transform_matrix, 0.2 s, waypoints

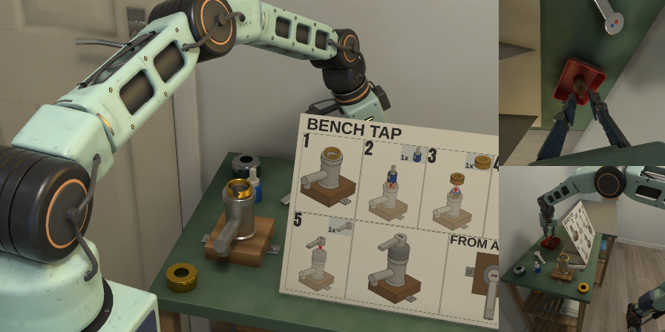R 762 -199 88, 24 -31 -92, 79 62 0, 28. Base. Camera -501 -497 918, 77 35 -54, 40 -91 -2
matrix: -0.566 0.788 0.245 0.762 0.723 0.616 -0.313 -0.199 -0.398 0.000 -0.918 0.088; gripper: 0.028
base: 0.000 0.000 0.000

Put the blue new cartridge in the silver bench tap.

matrix: -0.565 0.788 0.245 0.757 0.723 0.616 -0.313 -0.185 -0.398 0.000 -0.918 0.113
base: -0.001 0.001 -0.001
